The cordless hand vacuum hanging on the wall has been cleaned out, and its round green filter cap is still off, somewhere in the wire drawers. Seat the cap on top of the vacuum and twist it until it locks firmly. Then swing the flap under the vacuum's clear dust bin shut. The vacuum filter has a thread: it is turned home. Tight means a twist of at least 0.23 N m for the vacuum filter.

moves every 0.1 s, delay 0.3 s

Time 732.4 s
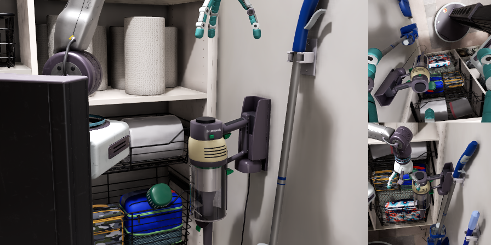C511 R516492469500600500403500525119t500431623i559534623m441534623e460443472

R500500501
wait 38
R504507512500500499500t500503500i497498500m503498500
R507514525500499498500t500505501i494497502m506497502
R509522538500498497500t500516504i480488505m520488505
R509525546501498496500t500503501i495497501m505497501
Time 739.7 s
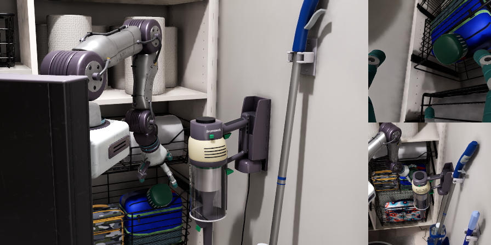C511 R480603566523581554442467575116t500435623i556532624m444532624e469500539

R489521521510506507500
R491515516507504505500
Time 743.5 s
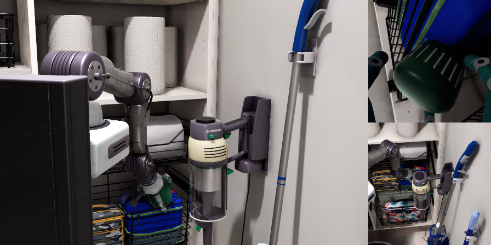C511 R477626590522570568465440572097t500438623i545526623m456525623e462529541

Rm504498500
Rt500503500i499500500m501500500
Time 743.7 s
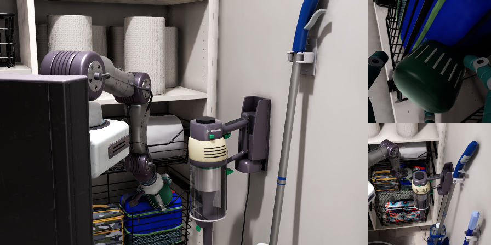C511 R477626590522570568465440572095t500438623i544526623m458524623e462529541

Rt500509500i493496500m505497500
Rt500513501i488493500m510494500
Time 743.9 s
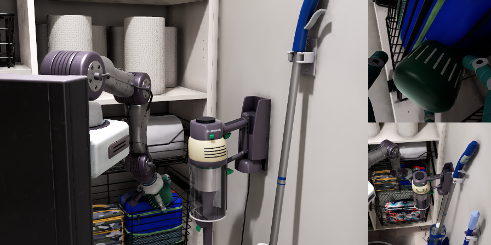C511 R477626590522570568465440572094t500438623i545526623m459523623e462529541

Rt500512501i486492500m513493499
hold
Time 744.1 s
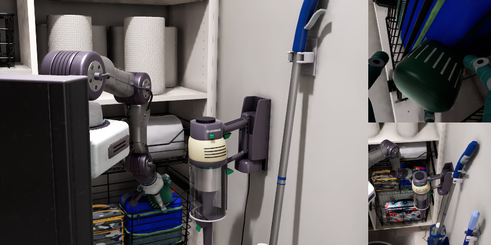C511 R477626590522570568465440572090t500442623i544525623m460523623e462529541

Rt500504500
Rm512493499
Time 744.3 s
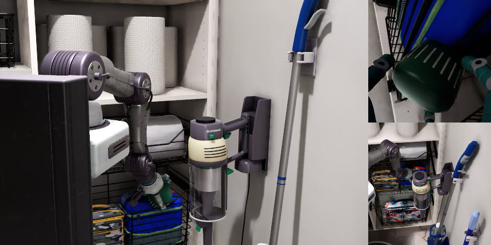C511 R477626590522570568465440572082t500450624i542524623m461523623e462529541

hold
hold
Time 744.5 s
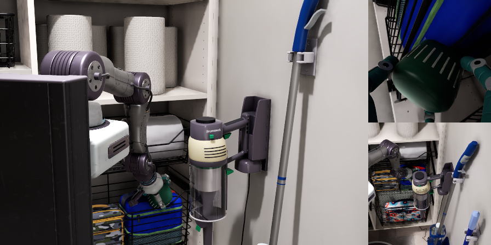C511 R477626590522570568465440572081t500451624i542524624m461522623e462529541

hold
hold
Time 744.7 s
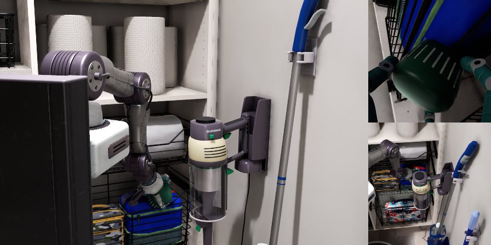C511 R477626590522570568465440572081t500451624i542524624m461522623e462529542

hold
hold
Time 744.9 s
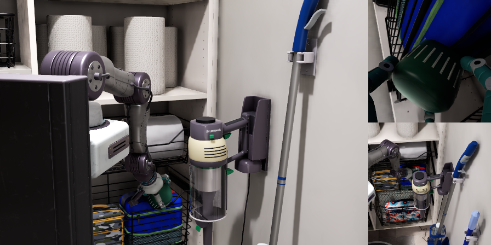C511 R477626590522570568465440572081t500451624i542524624m461522623e462529542

hold
hold
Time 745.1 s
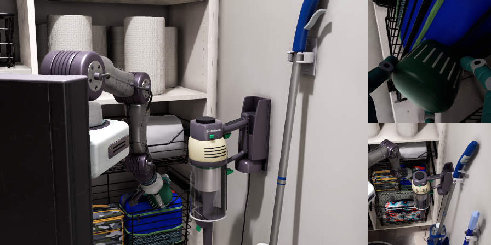C511 R477626590522570568465440572081t500451624i542524624m461522623e462529542

Ri488494499
Ri488494499
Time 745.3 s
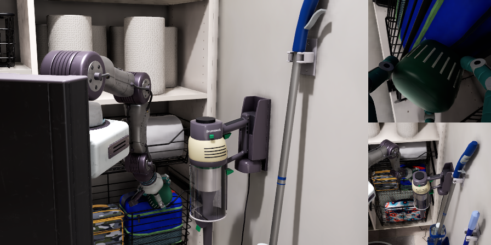C511 R477626590522570568465440572081t500451624i542524624m461522623e462529542

R501498496i488494499
R499492490i488494500
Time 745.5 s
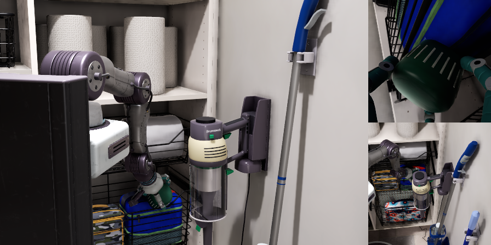C511 R477626590522570568465440572081t500451624i542524624m461522623e462529542

R498483483i488494500
R499473474499499498500i489495500
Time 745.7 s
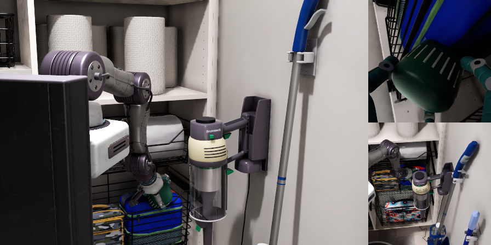C511 R477626589522570568465440572081t500451624i541524623m461522623e462529542

R501465468496498496500i491496499m511494499
R507459464493496493500
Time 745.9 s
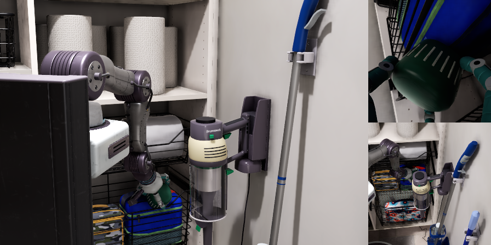C511 R476623587522570568465440572080t500450624i540523624m462522623e462526542

R513456463490494491500m510494499
R516454465489492490500t500505500
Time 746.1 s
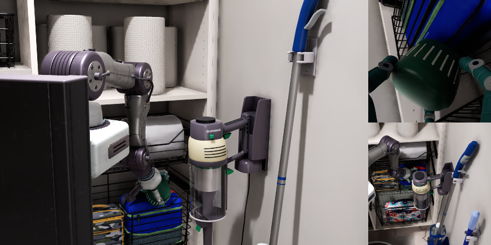C511 R476616580523571567463443573080t500450624i540523624m462522623e464518542

R516451469489491489500
R515448476490490489500
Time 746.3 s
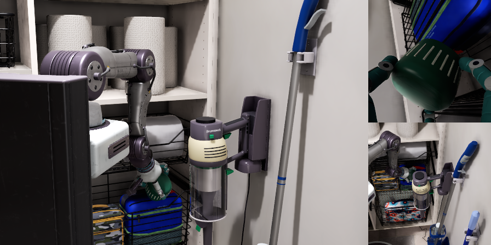C511 R478608573524574563457450575080t500450624i540523623m462522623e466509541

R515445481491489489500m510493499
R514444485492489489500m510493499
